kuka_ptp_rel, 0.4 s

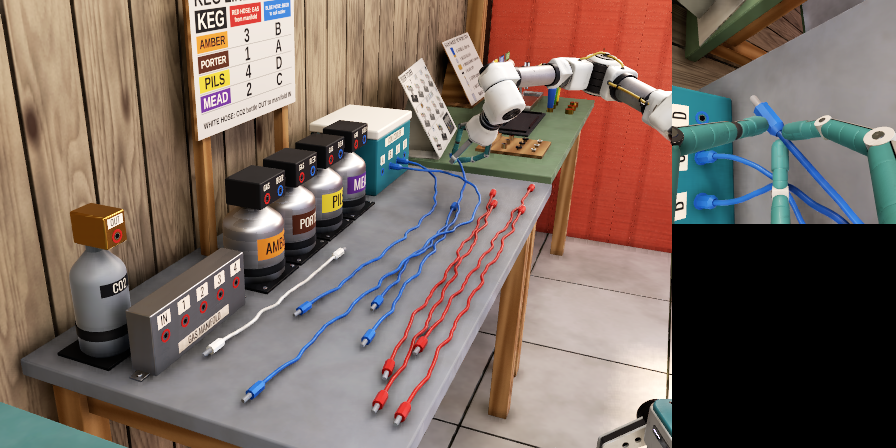R joints 144 75 -123 110 -125 99 98, 578 -563 84, 25 -67 -70, -24 66 -71, 12, tips 0 -23 199, 8 1 195, -8 0 195. Torso joints 157. Base. Camera 898 1311 643, 1 -93 -37, -100 -1 0

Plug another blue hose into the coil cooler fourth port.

PTP_REL {A1 2.10, A2 11.99, A3 2.33, A4 0.14, A5 -3.79, A6 -13.66, A7 -23.21}
GRIP(11.8)
